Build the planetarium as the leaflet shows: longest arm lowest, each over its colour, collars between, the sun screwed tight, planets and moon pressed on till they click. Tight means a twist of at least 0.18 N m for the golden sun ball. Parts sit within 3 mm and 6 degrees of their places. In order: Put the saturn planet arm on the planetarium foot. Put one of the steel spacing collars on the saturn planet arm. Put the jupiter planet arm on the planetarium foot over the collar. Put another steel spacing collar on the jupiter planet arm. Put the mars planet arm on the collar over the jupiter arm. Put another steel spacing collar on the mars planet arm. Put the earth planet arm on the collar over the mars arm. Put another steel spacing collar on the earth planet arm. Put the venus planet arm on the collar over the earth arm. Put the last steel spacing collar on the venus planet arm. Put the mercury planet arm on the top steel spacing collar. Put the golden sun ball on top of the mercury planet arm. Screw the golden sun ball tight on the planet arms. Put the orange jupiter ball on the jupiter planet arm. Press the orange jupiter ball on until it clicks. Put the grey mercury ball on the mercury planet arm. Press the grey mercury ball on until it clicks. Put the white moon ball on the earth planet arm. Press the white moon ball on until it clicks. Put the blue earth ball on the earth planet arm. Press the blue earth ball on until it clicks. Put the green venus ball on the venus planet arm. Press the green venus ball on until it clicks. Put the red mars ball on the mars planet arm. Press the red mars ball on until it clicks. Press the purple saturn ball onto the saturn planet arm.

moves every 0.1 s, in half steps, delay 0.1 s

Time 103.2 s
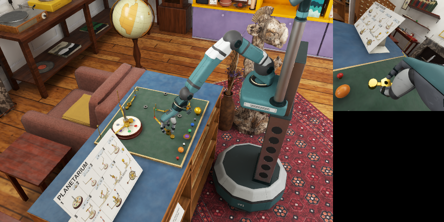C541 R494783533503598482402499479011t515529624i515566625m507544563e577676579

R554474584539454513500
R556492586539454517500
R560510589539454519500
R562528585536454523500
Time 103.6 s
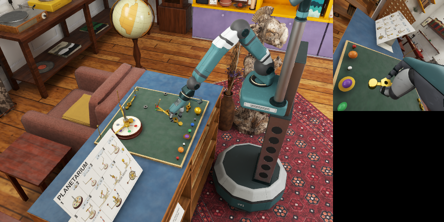C541 R505778551493599509414499448011t515529624i515566625m507544563e587665587

R563542577534458527500
R556556562530464526500
R543562545525470522500
R524558526515482513500
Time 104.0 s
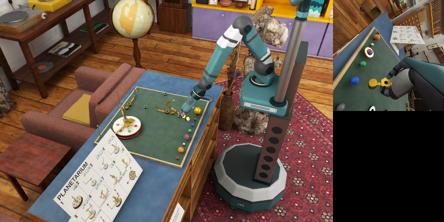C541 R516787565470592526433499426011t515529624i515566625m507544563e590662591

R509552513
R489544515502502502500
R476540522500506500500
R476540522500506500500
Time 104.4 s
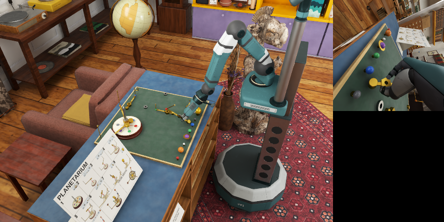C541 R516797569465589529436500423011t515529624i515566625m507544563e583667589

R485536515500504500500
R493522508500502500500
hold
hold
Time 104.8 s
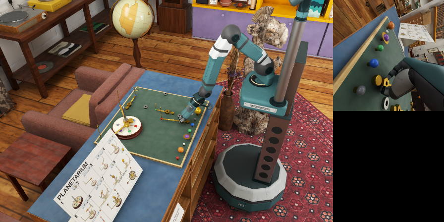C541 R514802572466589530434500425011t516529624i515566625m507544563e577672589

hold
hold
hold
R498502500t500509498i501491498
Rt500499500i500499500
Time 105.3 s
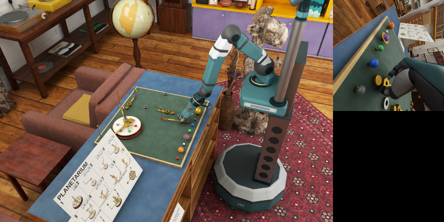C541 R513802572466589530434500425011t516529624i515566625m507544563e577672589

Rt500498500i500502500
Rt500496500i500504500
Rt500491500i500509500m500500503
Rt500491500i500509500m500500506
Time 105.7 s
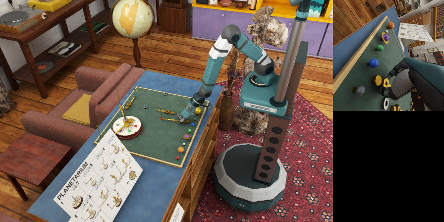C541 R513802572466589530434500425018t516524624i515571625m507544564e577672589

Rt499494500i500504500m500499507
R500500500m499500506
R500490500m499500505
R502478498498502500500
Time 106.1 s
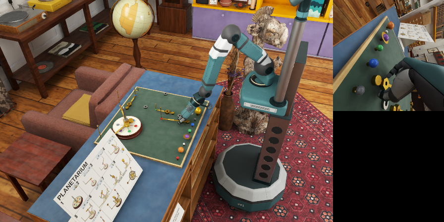C541 R513802572466589530434500425026t515518624i515575625m506543571e577672589

R511462489494504494500m500500503
R516450477489510485500
R512432471480526470500
R502418470473544458500
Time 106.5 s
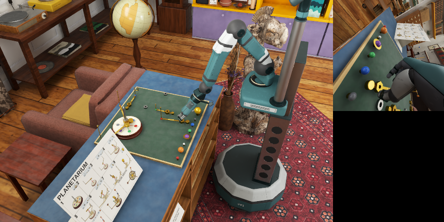C541 R516793568474593527430501429026t515518624i515575625m506543574e583666590

R485422479472562450500
R473442492474572448500
R464462505478580448500
R463478515481582451500
